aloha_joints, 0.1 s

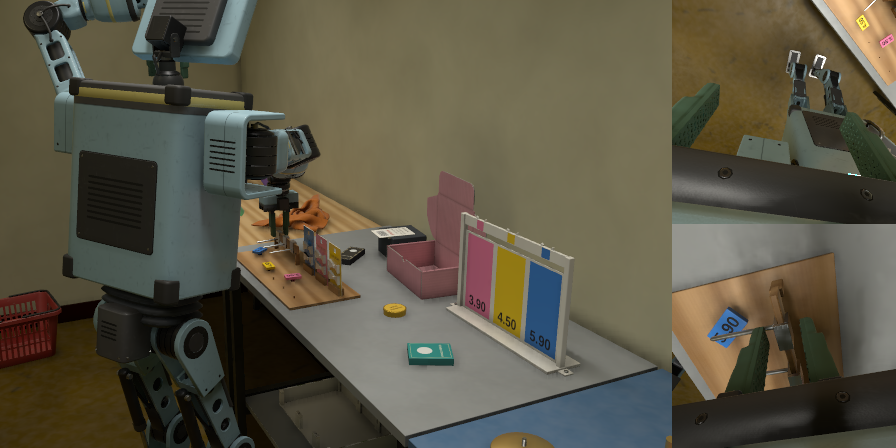R joints 94 -15 -118 40 107 -69 -5, 519 71 71, -1 0 -100, 85 -53 0, 30. L joints 2 137 50 109 -33 100 -130, 270 247 557, 0 0 -100, 0 -100 0, 110. Torso joints 509. Base. Camera -1227 -1265 747, 80 52 -28, 54 -84 0
[0.034, 2.384, 0.879, 1.900, -0.579, 1.754, -2.271, 1.00, 1.632, -0.255, -2.062, 0.705, 1.873, -1.201, -0.090, 0.27, 0.509, 0.000, 0.000, 0.000]

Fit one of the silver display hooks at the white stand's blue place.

[0.034, 2.384, 0.880, 1.900, -0.579, 1.754, -2.271, 1.00, 1.633, -0.255, -2.062, 0.706, 1.873, -1.201, -0.090, 0.00, 0.509, 0.000, 0.000, 0.000]
